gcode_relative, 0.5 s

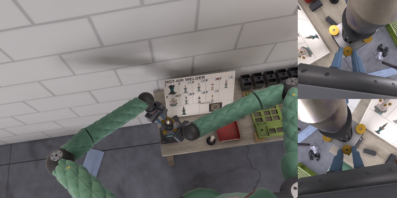R 560 9 213, 36 23 -91, 54 -84 0, 23. L 646 65 213, -35 -24 -91, -54 84 -1, 23. Camera 209 124 1621, 39 -2 -92, -32 -94 -11

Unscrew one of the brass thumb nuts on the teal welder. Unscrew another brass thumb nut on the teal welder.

T1 G91 G1 X0.5 Y-0.2 Z5.9 A0.0 B0.0 C0.0 S12.2
T2 G91 G1 X0.9 Y-0.1 Z5.3 A0.0 B0.0 C0.0 S12.2
